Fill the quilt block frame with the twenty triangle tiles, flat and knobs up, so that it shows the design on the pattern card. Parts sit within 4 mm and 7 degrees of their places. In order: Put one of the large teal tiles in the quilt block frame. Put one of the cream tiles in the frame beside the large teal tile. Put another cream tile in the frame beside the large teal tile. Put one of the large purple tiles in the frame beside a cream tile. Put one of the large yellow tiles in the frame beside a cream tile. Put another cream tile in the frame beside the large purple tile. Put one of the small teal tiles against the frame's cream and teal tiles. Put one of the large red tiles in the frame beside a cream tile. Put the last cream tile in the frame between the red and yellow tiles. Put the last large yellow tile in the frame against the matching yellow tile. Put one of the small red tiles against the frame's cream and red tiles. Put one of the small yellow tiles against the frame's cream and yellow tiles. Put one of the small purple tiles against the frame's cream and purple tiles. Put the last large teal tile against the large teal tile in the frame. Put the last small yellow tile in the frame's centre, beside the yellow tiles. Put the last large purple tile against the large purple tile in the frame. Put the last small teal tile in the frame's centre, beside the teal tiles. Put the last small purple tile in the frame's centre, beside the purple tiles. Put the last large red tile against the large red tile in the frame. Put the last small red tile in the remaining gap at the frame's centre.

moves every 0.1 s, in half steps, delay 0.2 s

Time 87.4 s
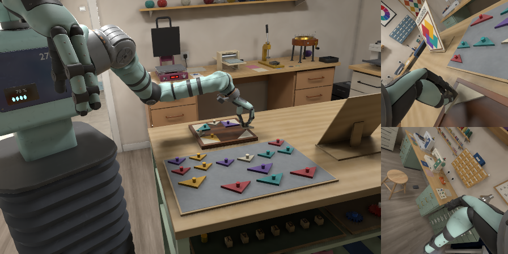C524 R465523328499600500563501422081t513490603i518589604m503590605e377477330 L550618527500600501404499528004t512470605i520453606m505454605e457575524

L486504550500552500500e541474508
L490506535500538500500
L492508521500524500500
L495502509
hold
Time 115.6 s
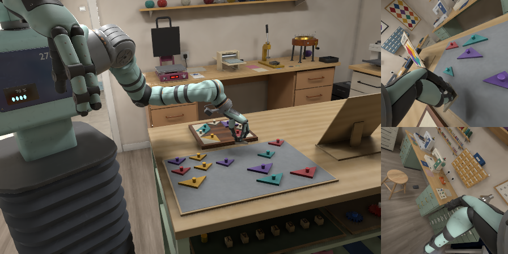C524 R465523328499600500563501422081t513490603i518589604m503590605e377477331 L538618489500600501405500532003t513468604i520455606m505451605e448578524

L489496537500574500500e530464519
L489496537500574500500e539476509
L489496537499574502500
L490498535499574502500
L490498535500574500500
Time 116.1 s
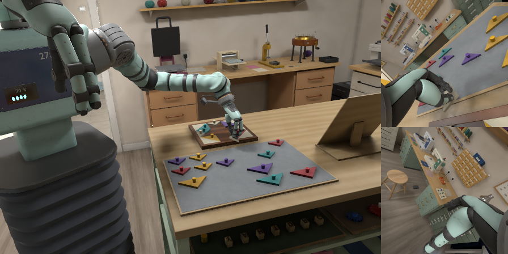C524 R465523328499600500563500422081t513490603i518589604m503590605e377477331 L535617499500600500449500586003t513468604i520455606m505451605e454566532

L490496535500576500500
L490496535501574502500
L491500533501564502500
L492504527502554501500
L493508519502540501500
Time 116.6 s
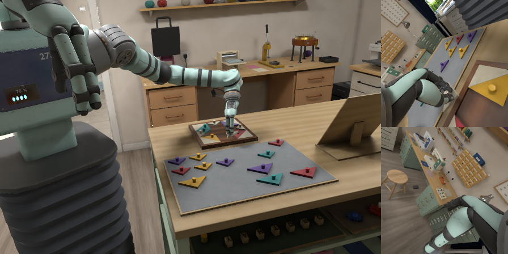C524 R465523328499600500563500422081t513490603i518589604m503590605e377477331 L533617509500600500517500599003t513468604i520455606m505451605e469560531

L495508511502524501500
L496504505502510501500
hold
hold
L496496501500500500500
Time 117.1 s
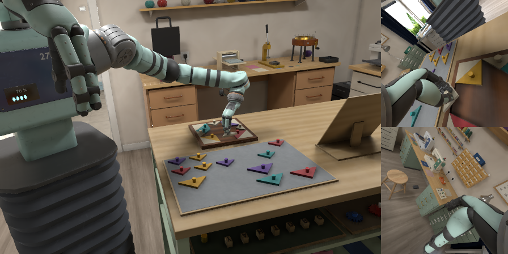C524 R465523328499600500563501422081t513490603i518589604m503590605e377477330 L532620513500600500547500588003t513468604i520455606m505451605e476558528

hold
L498498499500502500500
L498506501500516500500
L497516503500528500500
L497518503500520500500
L498516501t500495499m500504498
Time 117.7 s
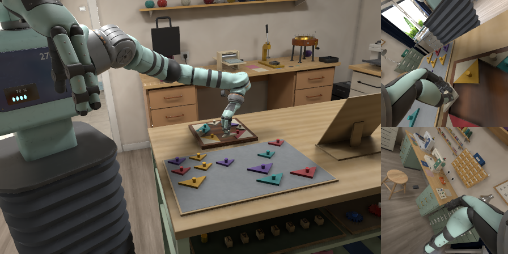C524 R465523328499600500563501422081t513490603i518589604m503590605e377477330 L531621513500600500555500584003t513468604i520455606m505451605e477559527

L498512499
L498510499
L496506501
L496502501
hold
